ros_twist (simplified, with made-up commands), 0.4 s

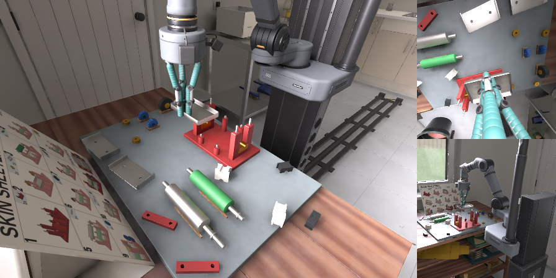R 608 36 164, 2 0 -100, 52 -85 1, 8. Base. Camera 914 474 467, -54 -60 -60, -76 65 3

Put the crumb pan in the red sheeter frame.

twist: {linear: {x: -0.154, y: 0.072, z: -0.043}, angular: {x: 0.00, y: 0.00, z: 0.00}}
gripper: {position: 0.000}
cmd_vel: {linear: {x: 0.000, y: 0.000}, angular: {z: 0.000}}
